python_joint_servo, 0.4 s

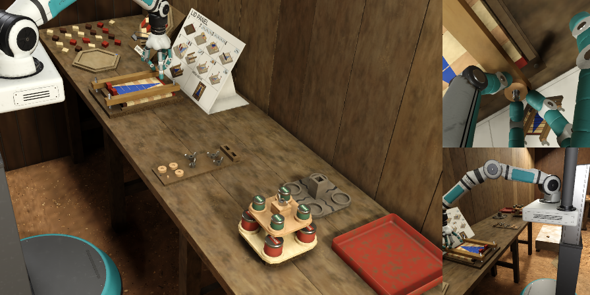R joints -32 67 59 1 54 28, 647 367 876, -1 1 -100, 100 5 -1, 25, tips 0 -21 147, 89 -29 145, 12 17 147, -11 16 146, -89 -29 145. Torso joints 772. Base. Camera -96 -1494 1827, 41 72 -56, 88 -47 5
arm.servo_j([-0.552, 1.178, 1.028, 0.020, 0.934, 0.493])
arm.gripper.move(0.025)
arm.move_thumb(0.000, -0.021, 0.147)
arm.move_index(0.089, -0.029, 0.145)
arm.move_middle(0.012, 0.017, 0.147)
arm.move_ring(-0.011, 0.016, 0.146)
arm.move_little(-0.089, -0.029, 0.145)
torso.move(0.772)
base.move(0.000, 0.000, 0.000)

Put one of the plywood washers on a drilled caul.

arm.gripper.move(0.033)
arm.move_thumb(0.000, -0.025, 0.147)
arm.move_index(0.091, -0.030, 0.144)
arm.move_middle(0.014, 0.020, 0.147)
arm.move_ring(-0.014, 0.020, 0.146)
arm.move_little(-0.091, -0.030, 0.144)
